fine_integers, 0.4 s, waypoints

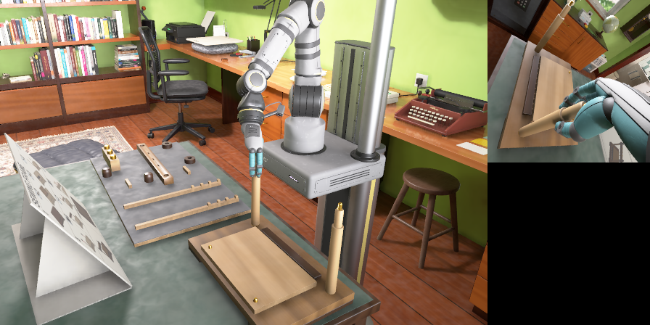R 366 205 187, -1 -2 -100, 52 86 -2, 14, tips 11 26 104, 20 54 105, 5 52 105. Base. Camera 829 972 620, -44 -79 -42, -87 49 0
36635,20496,18686,-8416,-30207,304,1412,1105,2624,10373,2034,5392,10514,463,5200,10486,0,0,0

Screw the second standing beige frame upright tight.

36487,20715,18806,-16669,-26604,92,0,1610,4108,9977,1908,4719,10315,465,4580,10250,-8,-16,1
